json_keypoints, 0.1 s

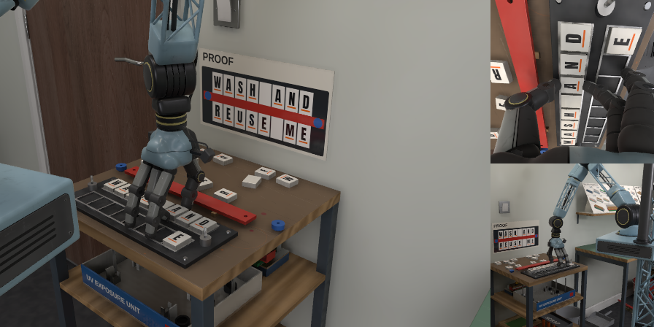R 567 -15 35, 0 -1 -100, -96 28 0, 39, tips 0 -33 176, 30 95 176, 0 29 177, -30 95 176. Base. Camera -215 -483 524, 85 34 -40, 38 -92 2
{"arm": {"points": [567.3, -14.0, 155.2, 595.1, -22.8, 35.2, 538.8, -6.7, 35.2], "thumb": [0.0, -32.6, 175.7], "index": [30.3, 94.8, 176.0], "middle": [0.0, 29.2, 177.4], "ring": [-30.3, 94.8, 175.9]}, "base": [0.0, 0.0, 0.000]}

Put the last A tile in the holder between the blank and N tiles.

{"arm": {"points": [566.8, -13.8, 154.7, 595.5, -22.9, 34.7, 538.2, -6.5, 34.6], "thumb": [0.0, -33.3, 175.7], "index": [30.3, 94.4, 176.2], "middle": [0.0, 29.8, 177.2], "ring": [-30.3, 95.6, 175.9]}}
